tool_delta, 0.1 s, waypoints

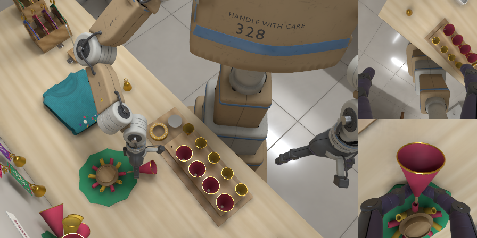R -121 1087 329, -6 97 -22, 4 -21 -98, 11, tips 0 -14 145, 0 13 146. L 315 705 230, 0 100 0, -100 0 9, 126, tips 0 75 146, 0 -74 147. Base. Camera 1130, 2 90 43, 100 -2 0

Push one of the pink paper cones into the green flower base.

R498499502502499498489t500503499i500496498 L499500500500500500500
